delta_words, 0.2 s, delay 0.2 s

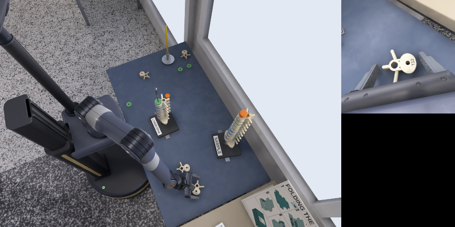R 102 1268 151, 66 74 -7, -11 0 -99, 96. Base. Camera 1287, -3 91 42, 100 3 0

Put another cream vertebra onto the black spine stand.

R left 1 tipaway 0 close 44 B500500500
